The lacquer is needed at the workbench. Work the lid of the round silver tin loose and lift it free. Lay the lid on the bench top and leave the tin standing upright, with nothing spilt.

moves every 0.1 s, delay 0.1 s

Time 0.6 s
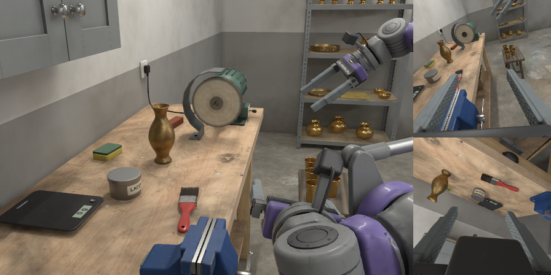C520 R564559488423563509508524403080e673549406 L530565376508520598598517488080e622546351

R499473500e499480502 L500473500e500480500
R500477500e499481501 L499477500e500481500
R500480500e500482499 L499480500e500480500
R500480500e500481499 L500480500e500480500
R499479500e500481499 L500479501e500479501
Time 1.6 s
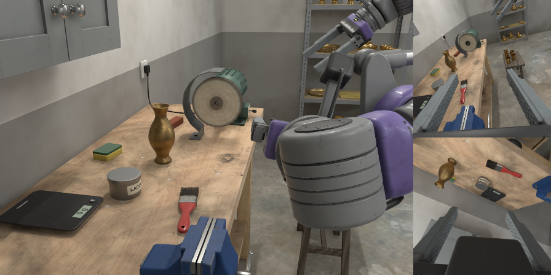C520 R564534488423563509508524403080e673528407 L529540376508520598598517488080e621523351

R500480501e499480498 L500480500e499475501
R500481500e499481498 L500481500e499475502
R500485499500500499500e500482497 L500486500e499475502
R500492500e500487497 L500492500500500499500e499480502
R501499500 L501499500
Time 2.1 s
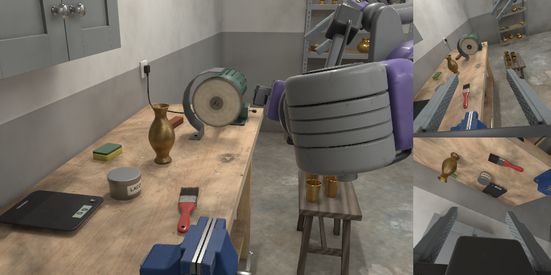C520 R564525488422562509508524403080e672517406 L530531376508519598598518488080e621510352

hold
hold
hold
hold
R486504504503497501460 L490504508498498499486
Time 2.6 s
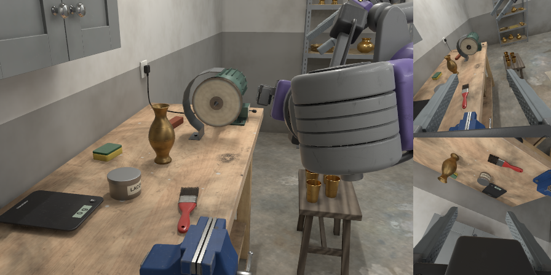C520 R565525488423563509508524403080e672516405 L531531376508519598598517488080e621508353

R477508506506495502460 L484508516497496499500
R469514509509493504460 L479513524496495500500
R463518511511491505460 L474517529495494500500
R458523512511490505460 L469522532494493499500
R456526512511491505460 L467524533494492499500
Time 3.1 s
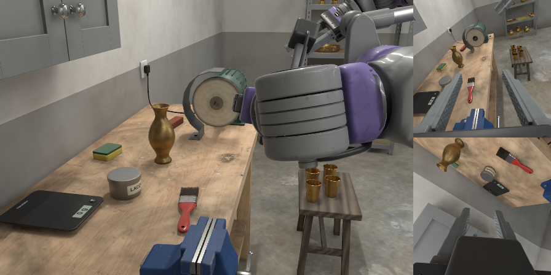C520 R549532492418557508518539410033e672513412 L520538387501526597599515495066e619508353

R457529512511491505500 L468526533494492499500
R459530512511490505500 L470527532494492499500
R460531512512490505500 L470528531494492499500
R460532511512491505500 L469529531494493499500
R460533511511491505500 L470530530494493500500
